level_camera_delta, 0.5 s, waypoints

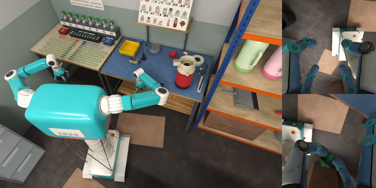R -74 1226 884, 2 100 1, 76 -1 -65, 7, tips 0 -10 110, 86 0 117, 0 11 111, -80 0 120. L -716 1087 925, 0 100 -1, 78 0 63, 64, tips 0 39 123, 39 0 123, 0 -39 123, -39 0 123. Base. Camera 2019, -5 82 56, 100 6 0

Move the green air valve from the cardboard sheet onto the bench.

R544492624500485500493t500503499i500500500m500495497r500500500 L500500500500500500501t500500500i500500500m500500500r500500500 B500500500
